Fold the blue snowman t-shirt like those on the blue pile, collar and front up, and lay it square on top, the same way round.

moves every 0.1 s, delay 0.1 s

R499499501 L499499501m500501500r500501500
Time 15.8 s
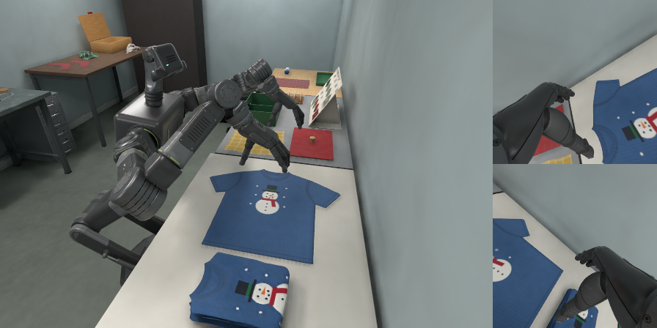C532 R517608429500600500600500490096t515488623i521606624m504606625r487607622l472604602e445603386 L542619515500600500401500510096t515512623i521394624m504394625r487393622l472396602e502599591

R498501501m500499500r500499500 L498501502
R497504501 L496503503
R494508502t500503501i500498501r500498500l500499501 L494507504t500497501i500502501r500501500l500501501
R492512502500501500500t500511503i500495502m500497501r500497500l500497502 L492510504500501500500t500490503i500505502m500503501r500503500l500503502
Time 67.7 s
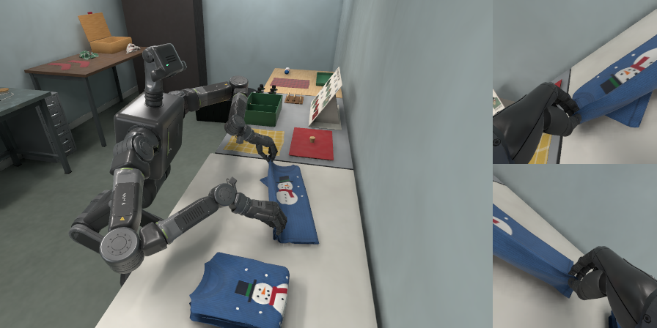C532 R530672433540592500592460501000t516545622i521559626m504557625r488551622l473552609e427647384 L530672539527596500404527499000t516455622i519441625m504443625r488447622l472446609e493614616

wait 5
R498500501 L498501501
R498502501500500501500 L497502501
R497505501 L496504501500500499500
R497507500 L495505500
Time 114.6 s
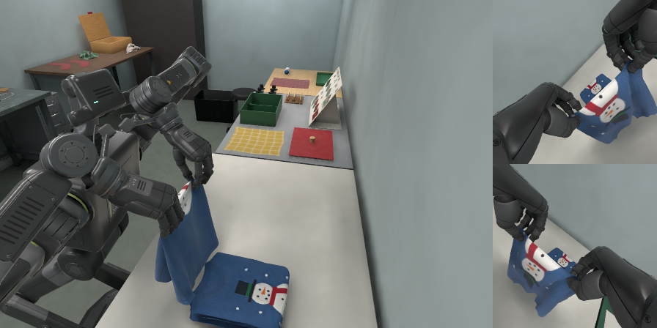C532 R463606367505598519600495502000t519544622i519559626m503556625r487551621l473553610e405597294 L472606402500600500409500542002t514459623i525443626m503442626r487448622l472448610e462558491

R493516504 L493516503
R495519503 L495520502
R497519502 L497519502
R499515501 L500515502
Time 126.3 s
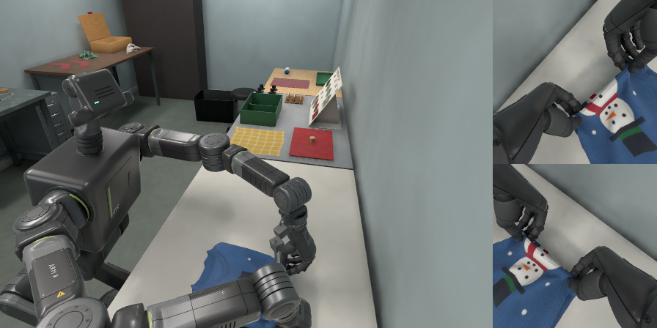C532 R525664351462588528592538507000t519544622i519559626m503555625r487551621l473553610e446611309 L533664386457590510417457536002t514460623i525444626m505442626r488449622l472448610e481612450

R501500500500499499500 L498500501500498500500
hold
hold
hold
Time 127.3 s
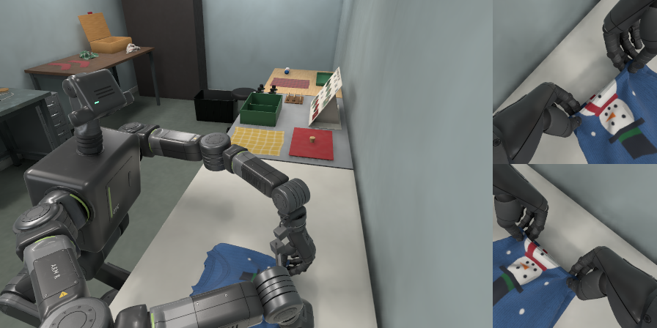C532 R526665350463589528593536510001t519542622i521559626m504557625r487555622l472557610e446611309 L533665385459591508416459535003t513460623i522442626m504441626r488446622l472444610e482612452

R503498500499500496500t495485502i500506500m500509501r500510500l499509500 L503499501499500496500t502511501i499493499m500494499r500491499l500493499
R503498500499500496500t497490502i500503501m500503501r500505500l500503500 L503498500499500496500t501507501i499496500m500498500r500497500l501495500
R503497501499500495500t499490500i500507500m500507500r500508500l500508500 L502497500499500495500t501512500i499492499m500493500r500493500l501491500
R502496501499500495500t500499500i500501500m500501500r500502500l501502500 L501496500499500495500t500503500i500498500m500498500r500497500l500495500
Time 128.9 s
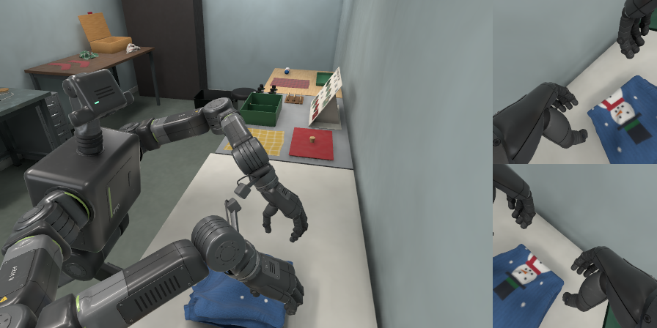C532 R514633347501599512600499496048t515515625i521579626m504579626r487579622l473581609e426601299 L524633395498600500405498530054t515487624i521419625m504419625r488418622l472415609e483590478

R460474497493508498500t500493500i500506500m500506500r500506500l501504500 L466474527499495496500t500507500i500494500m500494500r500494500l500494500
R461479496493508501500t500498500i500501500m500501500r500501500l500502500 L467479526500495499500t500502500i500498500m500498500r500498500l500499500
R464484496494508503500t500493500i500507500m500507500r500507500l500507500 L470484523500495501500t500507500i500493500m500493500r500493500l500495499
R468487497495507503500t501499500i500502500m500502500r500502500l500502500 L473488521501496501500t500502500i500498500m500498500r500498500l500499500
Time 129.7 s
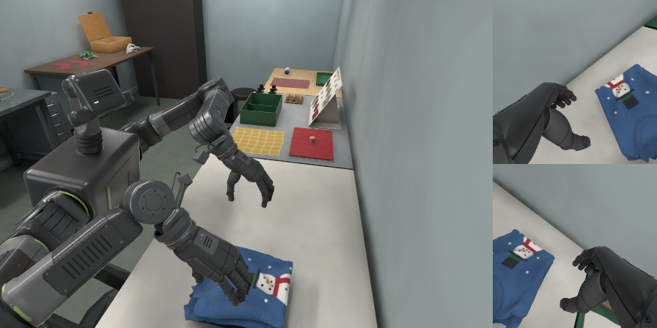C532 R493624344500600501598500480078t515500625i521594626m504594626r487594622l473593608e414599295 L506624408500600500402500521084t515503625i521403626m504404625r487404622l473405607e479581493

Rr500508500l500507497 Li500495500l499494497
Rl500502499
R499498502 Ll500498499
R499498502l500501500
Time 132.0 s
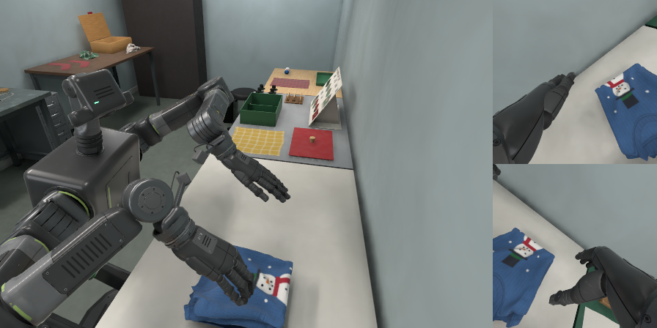C532 R493623344500600500598500480078t560525621i523620618m504617624r487611620l471601604e415598296 L506624408500600500402500521030t555396574i527356597m504347602r482355598l460378587e479581493

Rt488563461i503517484r497525484l491518485
Rt479535478m500511491l494511489
Rt486512493m500508492r499508492l497505494
Rt494505498r499506494
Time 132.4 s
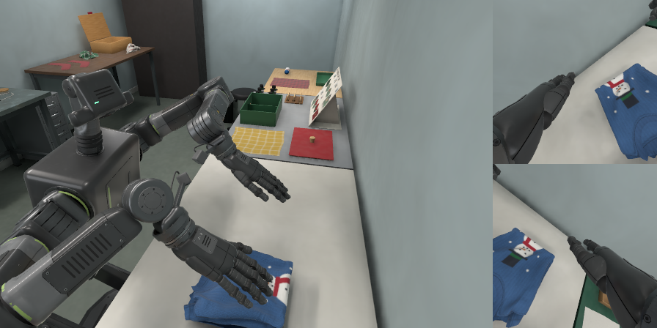C532 R493623344500600500598500480030t561601575i527643597m504648607r483640603l461620589e415598296 L506624408500600500402500521030t555396574i527356597m504347602r482355598l461379588e479581493

R498499503501501500500t496502500l499502497 L498499501499499501500
R497500504502503500500l499503497 L496500500498497501500
R496502507504506501500 L493502498496494502500e500499497
R494504510506509501500 L490504495495492504500e499497495
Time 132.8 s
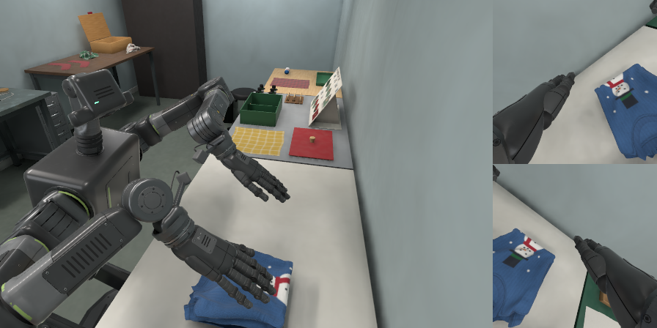C532 R492624345499600503597501476029t556604575i527643597m504653602r482645598l460622587e415598296 L505624407499600497401499516030t555396574i527356597m504347602r482355598l461379588e479581492

R493505513509512501500l499502497 L488505493493490505500e500499494
R492506514510514501500 L487506493491487506500e502503494
R492507514511516502500l500500499 L486507492490486507500
R492509514512516502500 L486509492490485507500
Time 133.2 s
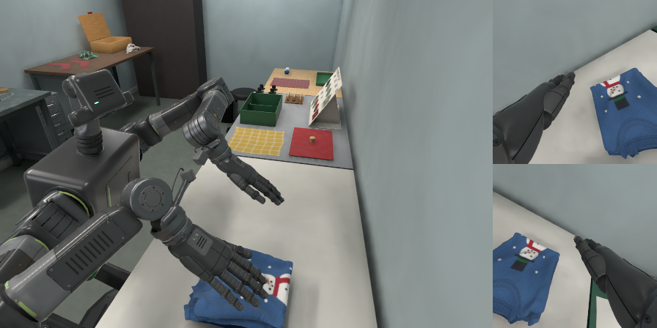C532 R490626350499599514592506462029t556604575i527643597m504653602r482645598l460624584e416598296 L500627404493599487400493503030t555396574i527356597m504347602r483355598l461379588e479581490

R493511514512516502500e499500499 L487510492491485507500
R494510513512516501500 L488511493491485507500
R494510512511516501500 L489510494490486506500
R494510511511516502500 L490510495490486506500
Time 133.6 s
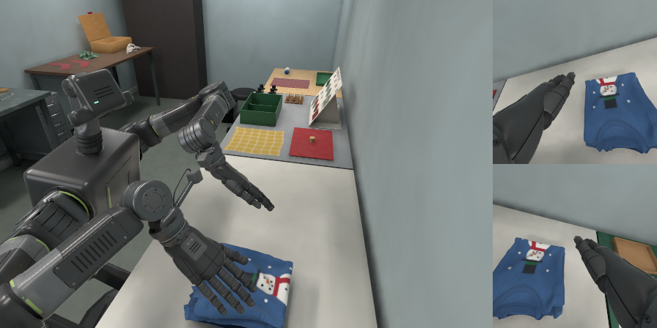C532 R487631356503595532580517442029t556604575i527643597m504653602r482645598l460623585e416598296 L495632399488595470403482482030t555396574i527356597m504347602r483355598l461379588e481584488

R494510511512515502500 L491510495490485507500
R495509510512515501500 L491510495490485507500
R496510509512516501500 L491509495490485507500
R496509508512516502500 L492509496490485507500
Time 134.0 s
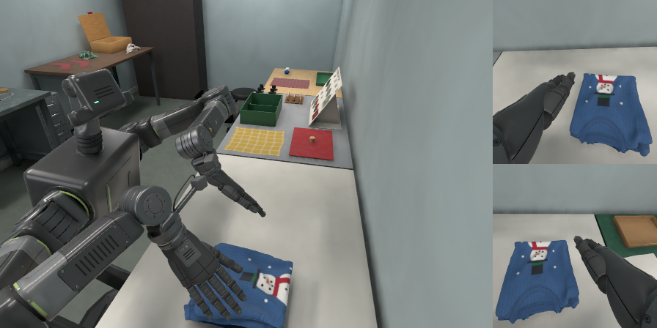C532 R486635360508589545567528431029t556604575i527643597m504653602r482645598l460623585e416600295 L492635397487589457410471467030t555396574i527356597m504347602r483355598l461379588e482588488

R496509507511515502500 L493509498491486507500
R496510506511516502500 L494509499491486506500
R497510505511516501500 L495509499490485506500e502506503
R496509504512516501500 L495509499490485507500e502507502
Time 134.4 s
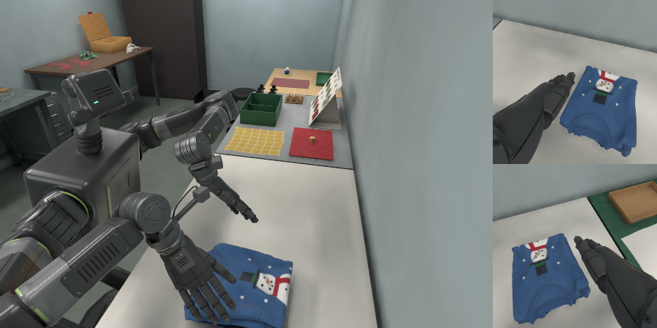C532 R485639362517581555550542424029t556604575i527643597m504653602r482645598l460623585e415603295 L490639395490582443421458455030t555396574i527356597m504347602r483355598l461379588e484591489

R496509502512515501500 L496509500490485507500
R496510502512516502500 L496509501490486507500
R496511501511515502500 L496511503491486506500
R497511501509513501500 L497512503492488506500
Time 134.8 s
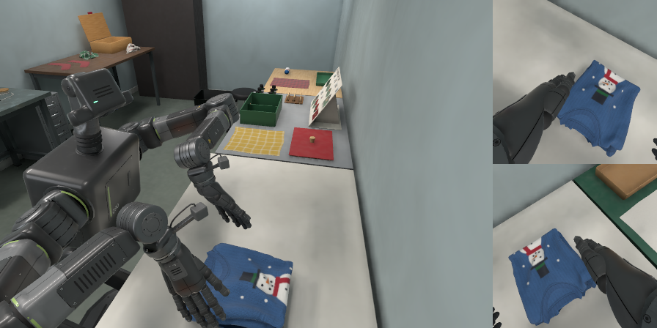C532 R484643363529572563531555423029t556604575i527643597m504653602r482645598l460623585e412606293 L489643394495572431436445447030t555396574i527356597m504347602r483355598l461379588e485596491

R498512500507510501500 L496513502494491505500e508533503
R497515500506508501500 L498514502495493503500e511561497
R498516500504505501500e494504498 L499516503497495502500e508563495
R499516501 L500517502e503543497
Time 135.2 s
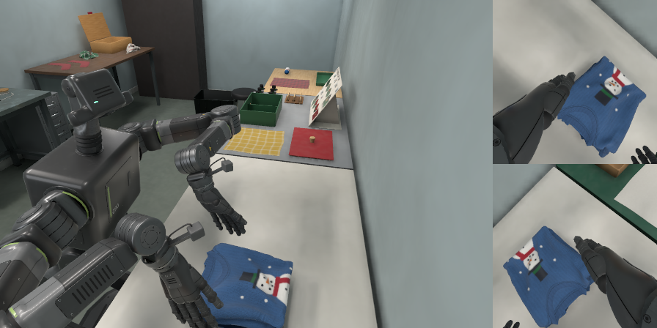C532 R483649363536566566520563425029t556604575i527643597m504653602r482645598l460623585e410609292 L488648394500566425446437444030t555396574i527356597m504347602r483355598l461379587e488614491

R499515501 L499516501499499500500e500523499
R498515501 L498515501e500515500
R499513501 L499513501e500512500
R499510501 L499511501
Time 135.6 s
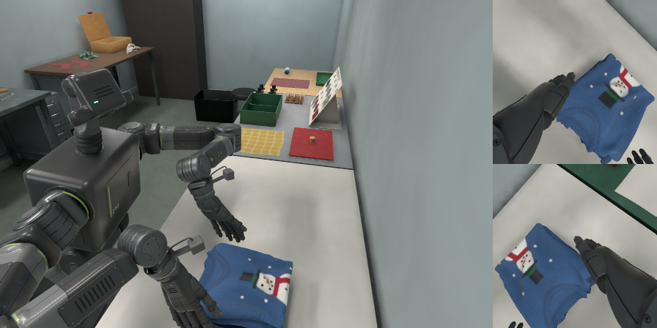C532 R483656363537565566519564426029t556604575i527643597m504653602r482645598l460623585e409610292 L488656394501565424448436444030t555396574i527356597m504347602r483355598l461378587e488622491

R500507501 L499508501
R499505501 L499506501
R499503501 L500503501
R499501501 L500501501
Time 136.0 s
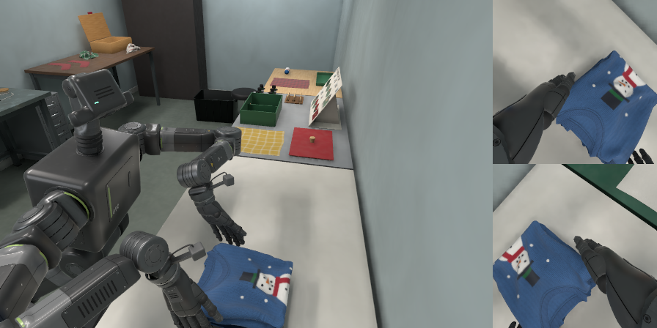C532 R483659363537566566520564426029t556604575i527643597m504653602r482645598l460623585e409611292 L488659394501565424448436444030t555396574i527356597m504347602r483355598l461378587e488624491

hold
L499499501l499498497
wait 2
Ll500498498
R499499500
R500500500
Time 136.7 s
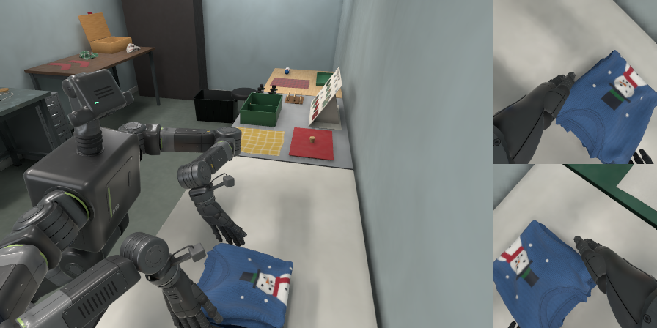C532 R483659363537566566519564426029t556604575i527643597m504653602r482645598l460623585e409611292 L488659394501565424448436444030t555396574i527356597m504347602r483355598l460378586e488624491

Ll500498498
hold
hold
L499499500
R499498502 L499499499
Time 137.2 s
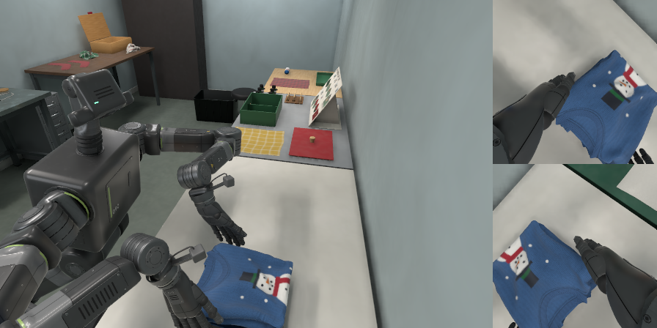C532 R484659363537566566519564426029t556604575i527643597m504653602r482645598l460623585e409611292 L488659394501565424448436444030t555396574i527356597m504347602r483355598l460376585e488624491

R500498504 L499499498l499499499
R500499506 L499499498
R501499507 L499499498
R501499507 L499499497
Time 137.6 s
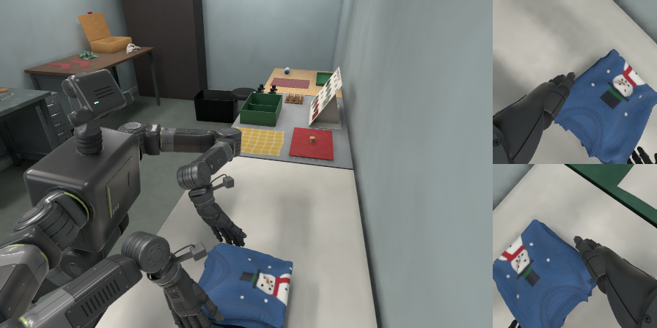C532 R484659365537566566519564426029t556604575i527643597m504653602r482645598l460623585e411610293 L488659393501565424448436444030t555396574i527356597m504347602r483355598l460376584e488624489

R501499507 L499499497e500504494
R501499507 L499499497e500505495
R501499507 L499499497
R501498507 L499499496
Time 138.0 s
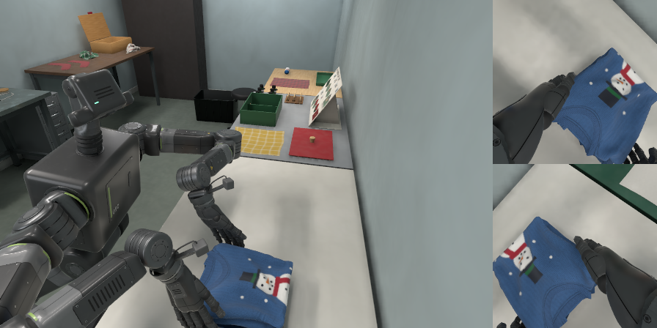C532 R485659367537566566519564426029t556604575i527643597m504653602r482645598l460623585e414609293 L488659391501565424448436444030t555396574i527356597m504347602r483355598l460376583e488625488

R501498507 L498499496
R501499507 L498499497
R501499507 L499499497
R501499507 L499499497
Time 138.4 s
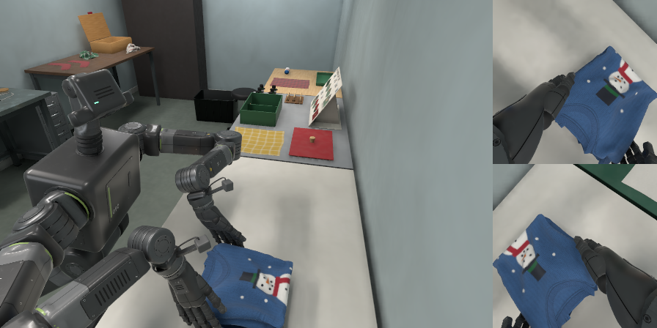C532 R485659369537566566519564426029t556604575i527643597m504653602r482645598l460623585e417609294 L488659390501565424448436444030t555396574i527356597m504347602r483355598l460376583e488625486

R501498507 L499499497
R501499507 L499499497
R501499506 L499499497
R501499505 L499499498
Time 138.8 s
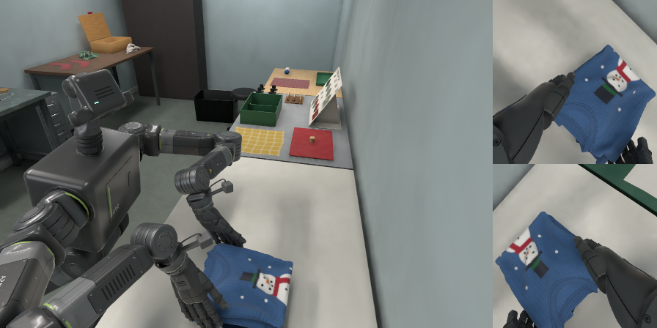C532 R486659372537566566519564426029t556604575i527643597m504653602r482645598l460623585e420608295 L488659388501565424448436444030t555396574i527356597m504347602r483355598l460376583e488625484

hold
Rl500500501
hold
hold
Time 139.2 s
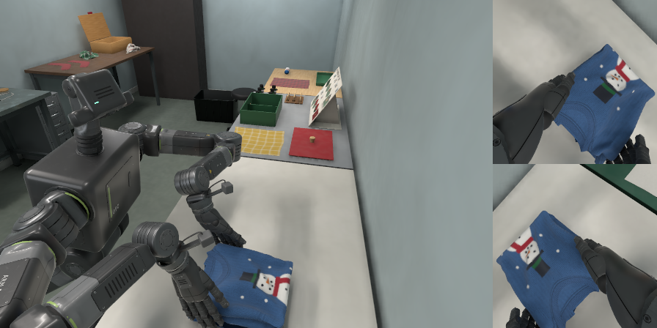C532 R486659372537566566519564425029t556604575i527643597m504653602r482645598l460624585e421608295 L488659387501565424448436444030t555396574i527356597m504347602r483355598l460376583e488625483

Rl500499501
R499498502 L499498500
hold
R500498503 L499498499
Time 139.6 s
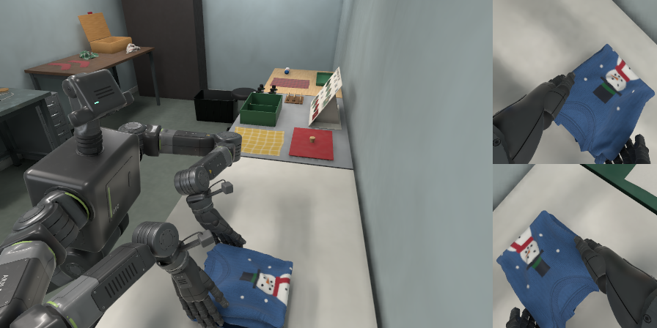C532 R486659372537566566519564426029t556604575i527643597m504653602r482645598l460623585e421608296 L488659387501565424448436444030t555396574i527356597m504347602r483355598l460376583e488625483

R501497504 L500497498
R502497504 L500497497
R501497504 L500497498
R501497504 L499497498
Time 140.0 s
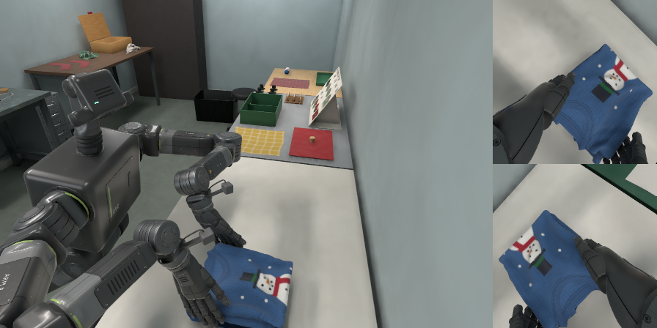C532 R487658373537566566519564425029t556604575i527643597m504653602r482645598l460623585e422607296 L488658386501565424448436444030t555396574i527356597m504346602r482355597l460375583e488625482

L499497498
R500498503
hold
Lm500501501
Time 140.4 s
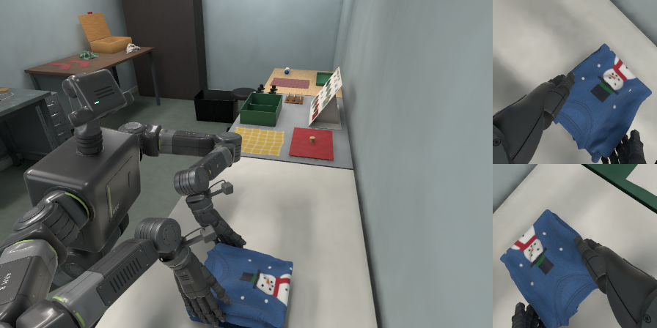C532 R487658374537566566519564425030t556604575i527643597m504653602r482645597l460623585e423607296 L488658386501565424448436444030t555396574i527356597m504346601r482354596l459375583e488625481

Rr500499500 Lr500502502
Ll501501501
Lm500501502
Rr500499501l500499501 Ll501502502
Rr500498502 Lm500502502r501502502l500502502
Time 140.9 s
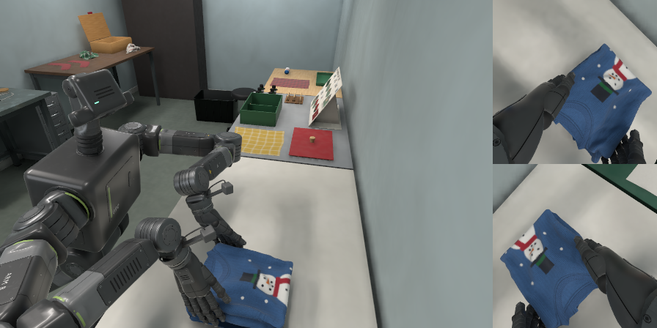C532 R487658374537566566519564425030t556604575i527643597m504653602r482645597l460623584e423607296 L488658385501565424448436444030t555396574i527356597m504346601r482355596l460376584e488625481

Lm500504503l500501501
Rl500498501 Lr501502503
Rr500498502 Lm501501501r501502503
hold
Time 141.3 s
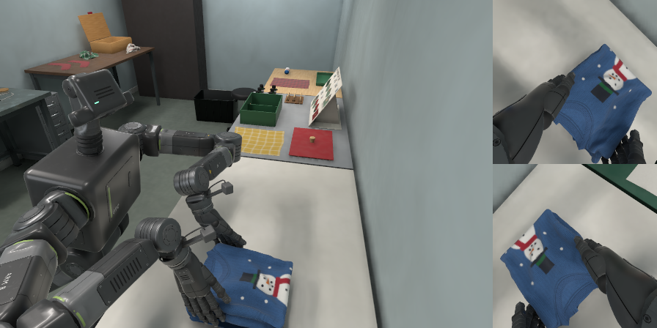C532 R487658374537566566519564425030t556604575i527643597m504653602r482644597l460623585e423607296 L488658386501566424448436444030t555396574i527356597m504347602r482355597l460378586e488625481

R499498500r500498502l500499502 L500498501r501502502
R499498498 L500498503
R499498496r500499502 L501498506m500501501
R498498495r500500501 L500498508
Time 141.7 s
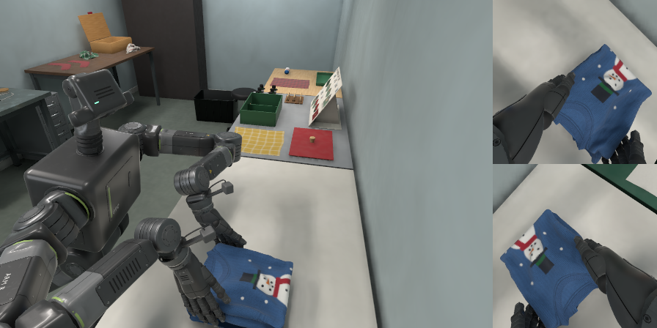C532 R487658373537566566519564426030t556604575i527643597m504653602r482643599l460622586e422607296 L488658386501565424448436444030t555396574i527356597m505347603r483356598l460378586e488625482

R497497493r500502499l500501500 L501497510m500499499r500500499
R497495491r500502498l500501499 L501496511r499499499
R497493489 L502493512r499498498
R497490489 L502490513
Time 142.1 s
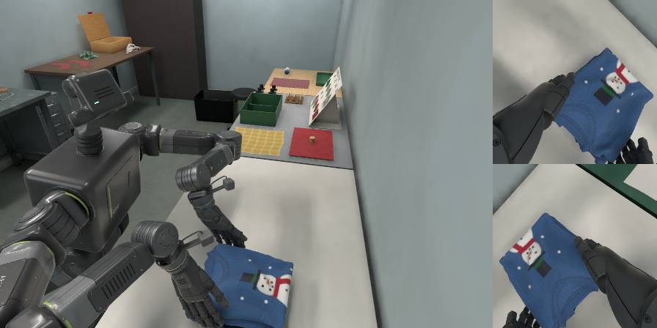C532 R487657370537566566519564426030t556604575i527643597m504653602r482645598l460622586e418608294 L489657390501565424448436444030t555396574i527356597m505347602r482356598l460378586e488624486

R496485489 L502485513
R496481490e485496498 L501481512
R497476491 L501476510
R498473493 L501474509
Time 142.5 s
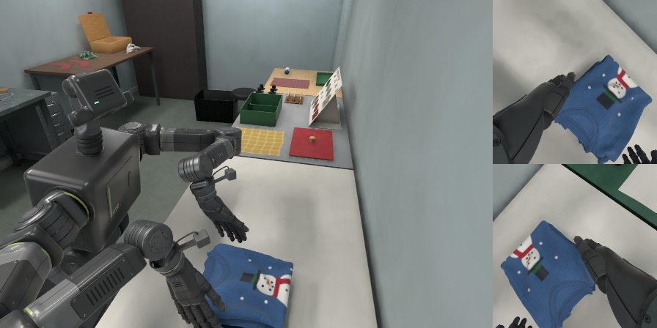C532 R485649365537565566520564426030t556604575i527643597m504653602r482645597l460623585e412607293 L490649395501565424448436444030t555396574i527356597m505346602r482355597l460378586e488621490

R498473495 L501473507
R498472497 L501472505
R499474499 L500474504
R499477500 L499478503
